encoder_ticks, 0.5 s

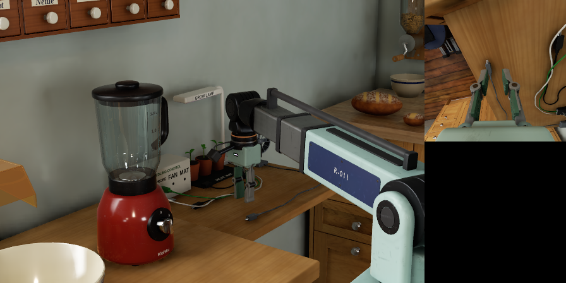R joints 25 94 85 95 0 -94 -101, 628 -275 46, 0 0 -100, 97 -24 0, 27. Torso joints 619. Camera -327 1039 645, 60 -75 -27, -78 -62 -2
2337,3117,85,95,2048,982,894,27,619

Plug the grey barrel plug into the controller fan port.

2346,3113,78,88,2045,984,813,27,619
